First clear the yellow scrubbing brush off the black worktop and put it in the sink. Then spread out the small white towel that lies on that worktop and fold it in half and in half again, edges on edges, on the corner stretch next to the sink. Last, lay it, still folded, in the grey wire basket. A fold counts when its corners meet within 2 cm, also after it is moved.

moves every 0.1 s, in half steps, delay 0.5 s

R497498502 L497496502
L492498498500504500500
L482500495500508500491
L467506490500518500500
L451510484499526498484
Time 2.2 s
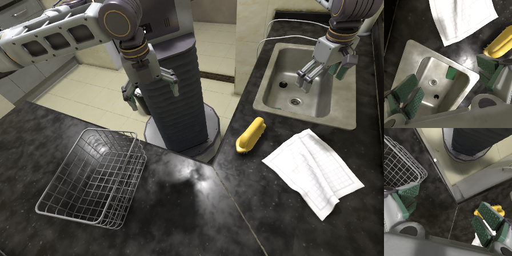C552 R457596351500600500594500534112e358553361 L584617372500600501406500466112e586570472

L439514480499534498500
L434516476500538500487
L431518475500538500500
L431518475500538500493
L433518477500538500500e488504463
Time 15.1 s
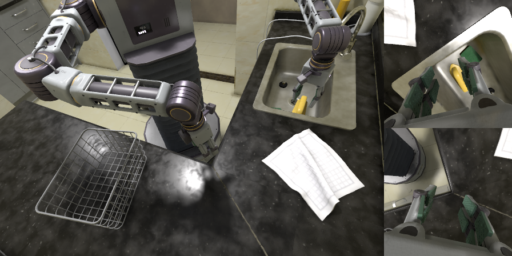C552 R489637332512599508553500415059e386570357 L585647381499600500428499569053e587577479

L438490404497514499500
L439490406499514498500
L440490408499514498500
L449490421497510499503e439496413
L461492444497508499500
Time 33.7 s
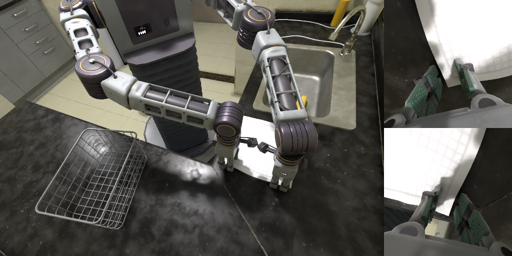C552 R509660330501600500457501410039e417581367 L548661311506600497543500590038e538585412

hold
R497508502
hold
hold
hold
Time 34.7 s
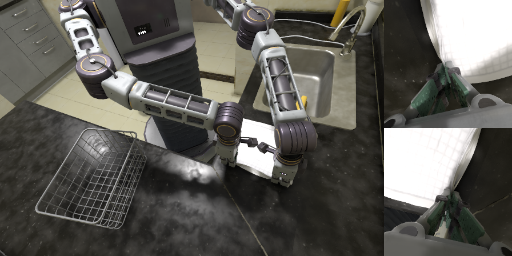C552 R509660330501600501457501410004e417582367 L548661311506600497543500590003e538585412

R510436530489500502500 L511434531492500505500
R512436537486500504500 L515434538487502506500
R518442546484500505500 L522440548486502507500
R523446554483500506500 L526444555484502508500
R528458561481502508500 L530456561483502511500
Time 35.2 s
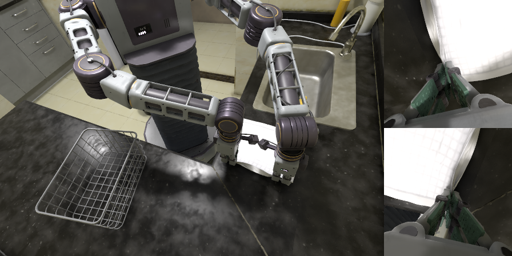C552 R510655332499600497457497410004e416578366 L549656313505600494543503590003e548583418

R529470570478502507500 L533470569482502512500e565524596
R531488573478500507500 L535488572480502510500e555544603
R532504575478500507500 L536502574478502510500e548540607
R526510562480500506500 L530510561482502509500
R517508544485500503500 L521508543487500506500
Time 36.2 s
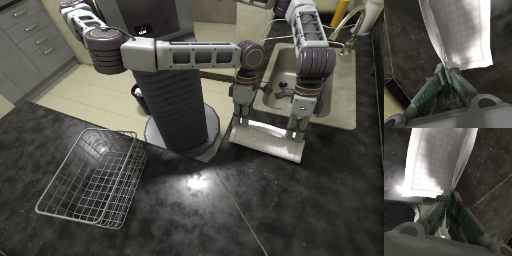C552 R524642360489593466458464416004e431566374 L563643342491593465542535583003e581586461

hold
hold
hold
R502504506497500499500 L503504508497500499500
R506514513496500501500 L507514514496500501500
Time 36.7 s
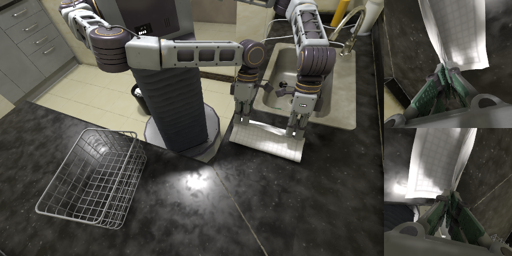C552 R524643361489593465458463417004e432566375 L564643343490593465542536583003e582586463

R513528527492500503500 L516528528492498503500
R518538536489498502500 L521538536491498504500
R521542539489498502500 L526544540491498504500
R518542536491498501500 L522542538491500504500
R513534527494498502500 L516534528
R506524520 L509526521497500502500
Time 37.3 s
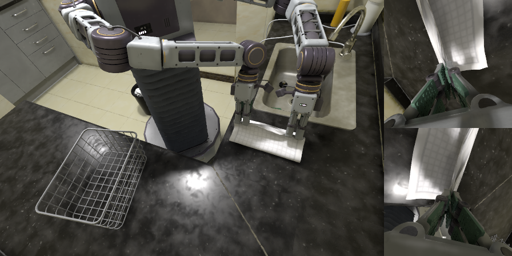C552 R525645363488592463459462417004e435568377 L565645345489592463542538582003e583587468

R502514513 L503516512
R500508507 L503508508
L501500504
R498498504497500499521 L499498503499498498522
hold
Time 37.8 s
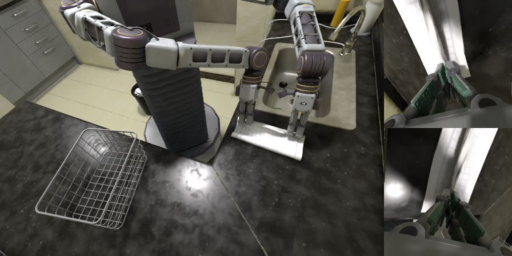C552 R531656371487589457461455420004e443574384 L571656353487589457540545580003e585588478

R497496502500500500500
hold
R498496501 L497496502
R499490506 L499488506
R498480508 L499476510
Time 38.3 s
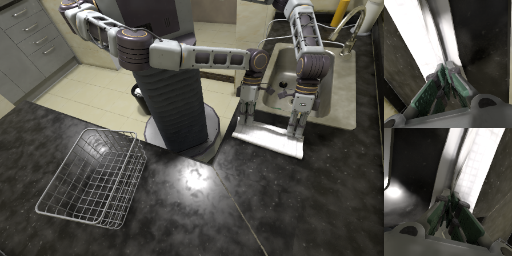C552 R531658372487589456461455420011e443574385 L572658355487589456539545580014e585588479

R497464514 L501462516500498500500
R495452518500496500513 L500452519503496501506
R483446521504488502500 L496450517504486502500
R466446517507480503523 L490456511505476504509
R445450507508474505500 L487466509508468505500
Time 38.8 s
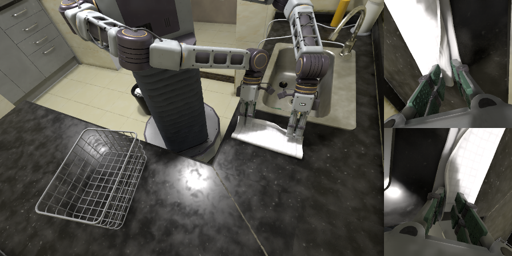C552 R531657373487589456461455420025e443574385 L572657355487589456539545580025e585588480

R430458495509468506500 L480472506508464505505
R419468479512466507500 L471478507508462505500e500492486
R414476467512464507500 L464484507509460506500
R412478460512464507500 L455490508509460506500
R409482456512464507503 L447498511509462506504
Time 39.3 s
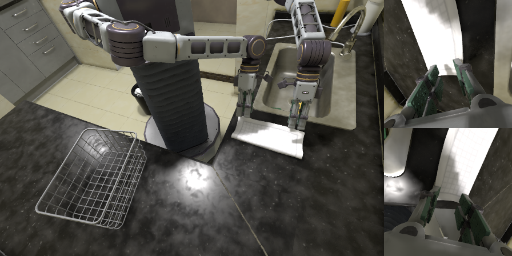C552 R527645377491590457470457415048e436565378 L571647359491590457528544586038e586584483

R410480454512466507500 L444500513509462506500
R408482455510466508500 L443500511510462505500
R409482456510464508500 L444498510510462505500
R409482456512464507500 L444498510508460505504
R411480455512466507500 L444500510508460505500
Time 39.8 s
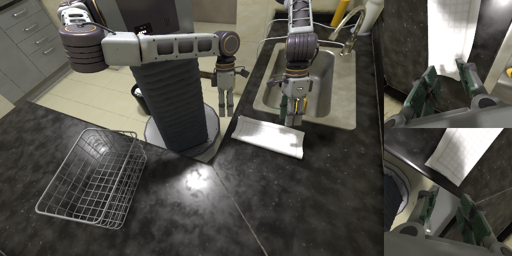C552 R507638371499593464500464407048e411558363 L563643361500593463494537593045e586584479

R411480455512466507500 L443500511509462506500
R416482459510464508500 L443500511509462506500
R424482464510464508500 L443498511509462506504
R442482469512464507500e443496508 L444500510509460506500
R458484475512466507500 L446500512509460506500
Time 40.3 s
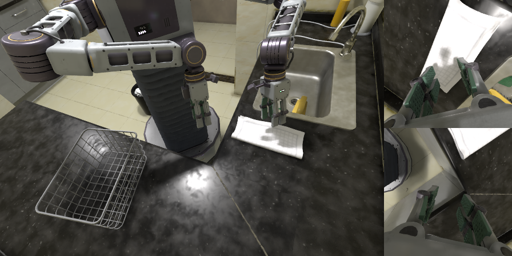C552 R483634359504596474532474409051e382555358 L549644363508596472461529587051e584587471

R470486479510466508500 L446500512510462505500e479512454
R479486483509464506500 L446498512509462506504e478512455
R483486485510464505500 L446498509508464505500e478514459
R481488486512464507500 L450500511508466505500e478516462
R483486485509466506500 L461498509507474503500e483510470
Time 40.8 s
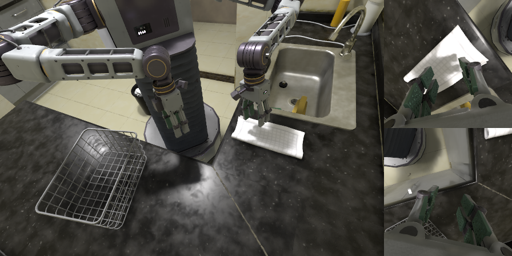C552 R465630349505599485561485422051e362554360 L534645366511598483431520570055e580591461

R484488487509470506500 L473498506504482502500
R487490492508478505500 L488498503501492502500
R492492495504484502500
hold
R498496501500498500500
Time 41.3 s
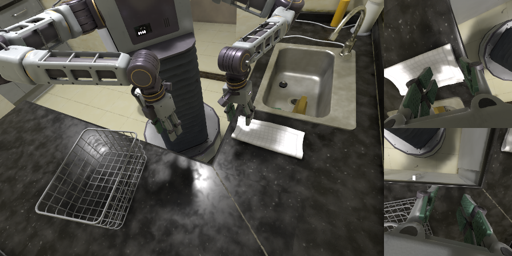C552 R459627345502600495583496445051e359555360 L521645368510599494412512545059e575594452

hold
hold
hold
hold
R499498503 L502498499
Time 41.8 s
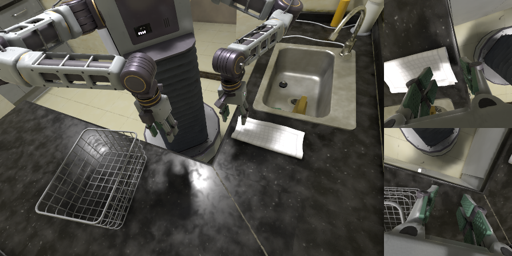C552 R457625343500600500591500458051e359555360 L519645369510599496409511541059e574595451

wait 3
L501506504500498500497
L504518507500498500488
L511538510500496500500
L516550513500496500495
L514552515500496500500
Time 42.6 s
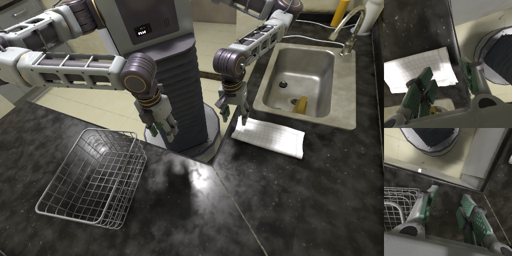C552 R457625343500600500591500458051e359555360 L519646368510599496409511541059e574595451

L512544511
L506532506500498500500
L501522504
L498512501
L498504501
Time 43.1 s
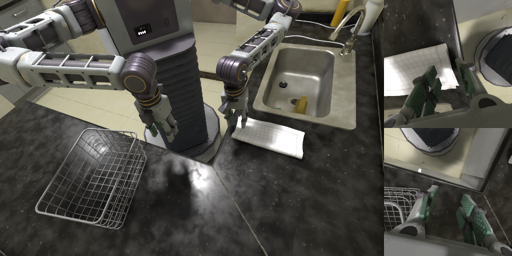C552 R457625343500600500591500458051e359555360 L522656371510599496408510538042e575598455

L498506501
hold
R500498500
hold
L500504500499500498460
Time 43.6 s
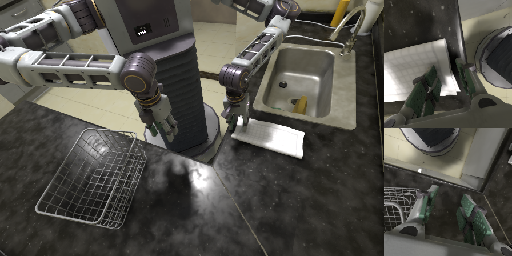C552 R457625343500600500591500458051e359555360 L523661372509599496408510537042e575600456

L500504500499500498460
L500506500499500498460
hold
hold
hold
L498502504
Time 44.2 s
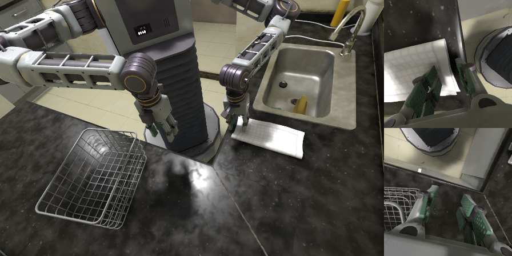C552 R457625343500600500591500458051e359555360 L523661372509600497408509538035e575600456

L498498504
L496494505
L488488508
L479484511
L471482514
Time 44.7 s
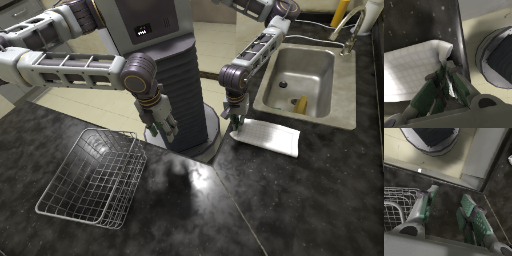C552 R457625343500600500591500458051e359555360 L523661371510599496408511537007e575600456

L468484516
L472488516
L482492512
L495488503502500503500
L506478498502502506500
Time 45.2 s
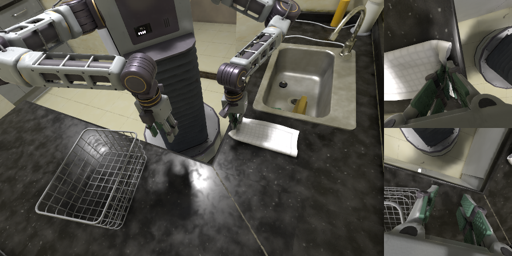C552 R457625342500600500591500458051e359555360 L520659373510599496408510537006e574600455

L521462491503502512500
L532448486506504517500
L547438477510506522500e513468501
L558438472512508526500e512468500
L569450467511508528500e504482495
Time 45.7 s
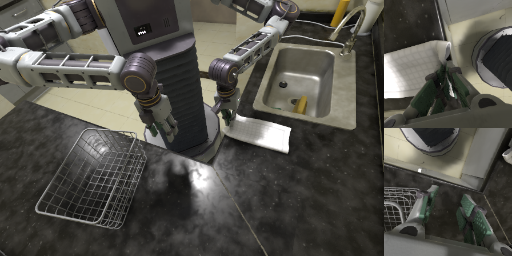C552 R457625342500600500591500458051e359555360 L516657375508600497408509538006e574600455

L572466465512510530500e497494488
L574488464514510532500
L568504465512508530500
L555512474508506523500
L537510483505504516500
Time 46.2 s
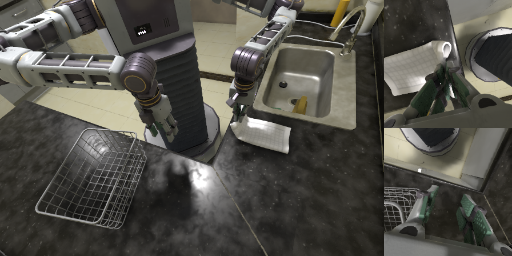C552 R457625342500600500591500458051e359555360 L527643369490599504410489542006e577593456

L519502492
L503498498501502502500
hold
hold
hold
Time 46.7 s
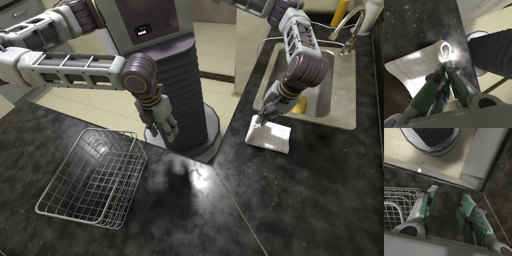C552 R458626342500600500591500458051e359555360 L544643360466593516419463546005e575594451

L507504500501498502500
L517512496502496503500
L531524492505494508500
L540534488507492510500
L545540488507490510500
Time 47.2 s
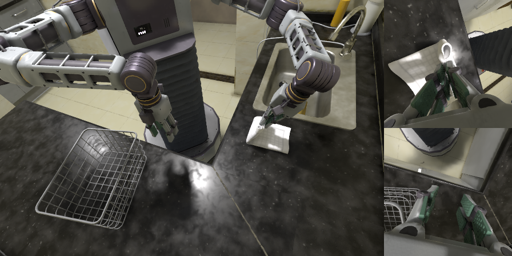C552 R457625343500600500591500458051e359555360 L546643360465592517420461546005e574594450

L541538490505492508500
L531530492504494507500
R499498503 L520522494
R512500507 L512514497
R528504510 L504508499
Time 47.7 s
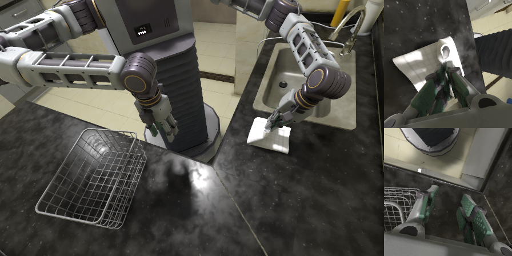C552 R457625342500600500591500458051e359555360 L553650357458589519421454541005e571596446

R554510517499500498500
R576514522497500495503 L498498501500500500519
R592516528497498495500
R598518529498498494500e589506494
R602520532497498492500e594512498 L503488501
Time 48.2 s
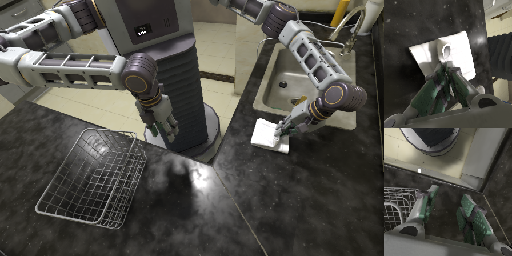C552 R459626343500600500591500458051e362555360 L560657355454587520422450537005e568597442

R602518529497500492500e590516503 L506478498
R601518530497500492500 L514464496499500498500
R601518530496500493503 L520456494497500495507
R599518531496498493500 L531454492494500487500
R601518530497498492504 L536460493491500479515
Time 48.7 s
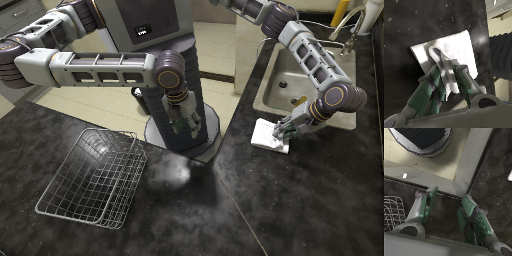C552 R481631349503600499591496459054e382557358 L560657355454587520422450537025e568597442

R600518528497500492500 L542466492489500472500
R598518527497500492506 L545472492486500468508
R595518529496500493500 L544474490485500467500e516474513
R586514525496500493500 L542476492486500468503
R564510521 L532480494489500476500
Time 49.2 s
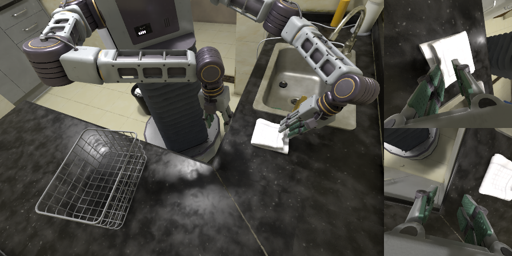C552 R508636356508600497591491460054e406562361 L566649353459590517419456538034e570592442

R540506510 L519486497492500484500
R517502504498498497500 L507492500
R503498501
hold
hold
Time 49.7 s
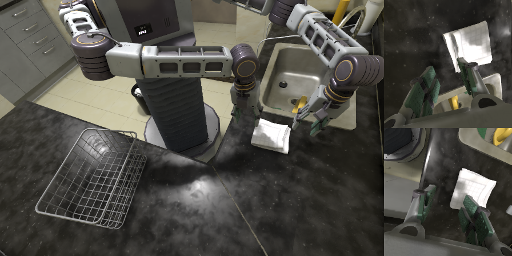C552 R533641363513599495591486460060e427568371 L578643350485599506411484542050e575586447

hold
hold
hold
R496496501 L495496503
hold
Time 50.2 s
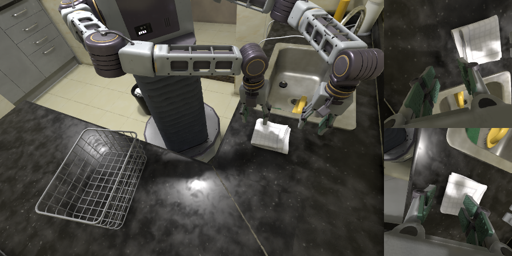C552 R537642364514599494591485461060e429568373 L580642350490599504410489542050e575586448

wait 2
R500508500500500500497
R502520499500500500493
R506540498500498500500
R511554495
R511558495501498497497
R509550499501498497500
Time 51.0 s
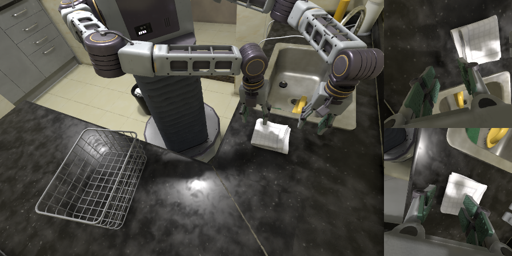C552 R537642363514599494591485461060e429568373 L580642350490599504410489542050e575586448

R502536499
R498522501
R498512501
R498506501
R498506501
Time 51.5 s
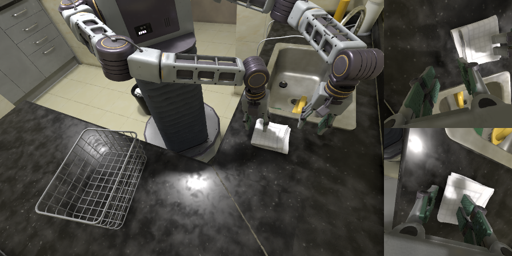C552 R540655362514599495591485462050e433576376 L580642350490599504410489542050e575586448

L499498498
hold
hold
R500506500
R504504499499500498487
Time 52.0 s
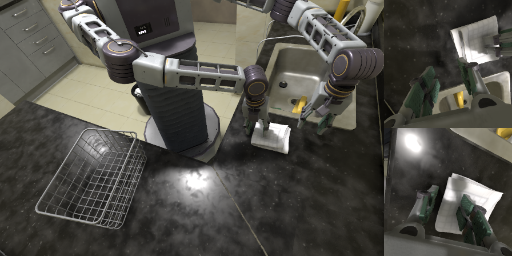C552 R540660362514599494591485463050e434578377 L580641350490599504410489542050e575586448

R509504496
R511502495501498497473
R511502495
R508500497500500500490 L497496502
R511500498500502500490
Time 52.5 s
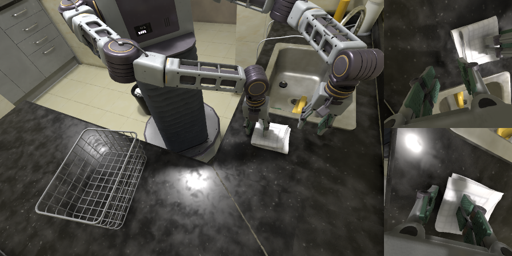C552 R540660362513599494592485463051e435578378 L580642350490599504410489542050e575586448

R509500499500500500492
R504500499500500500493
R500502500500500500494
R497502502500500500495
R497502502500500500495
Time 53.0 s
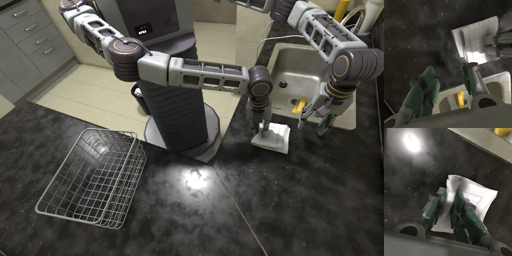C552 R544659360514599494592485463015e439579381 L580642350490599504410489542050e575586448

R497502502500500500495
R497502502500500500495
hold
hold
hold
